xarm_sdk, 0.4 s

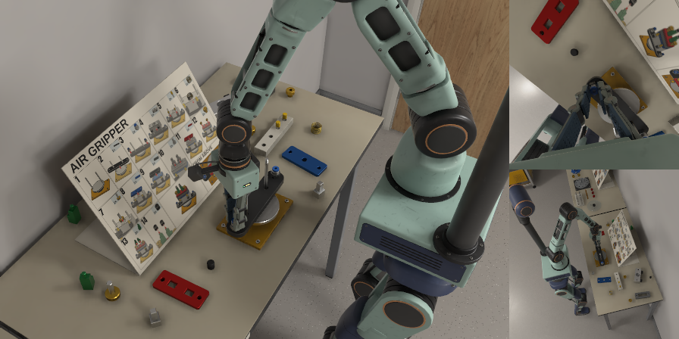R 362 184 93, 0 1 -100, 88 -47 0, 18. Base. Camera -53 844 1054, 34 -61 -72, -87 -50 1
arm.set_servo_cartesian([361.6, 183.5, 92.8, -179.9, -0.3, 61.7])
arm.set_gripper_position(108)
base.move(0.0, 0.0, 0.0)

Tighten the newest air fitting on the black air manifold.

arm.set_servo_cartesian([361.8, 183.5, 91.8, -179.9, 0.0, 8.5])
arm.set_gripper_position(59)
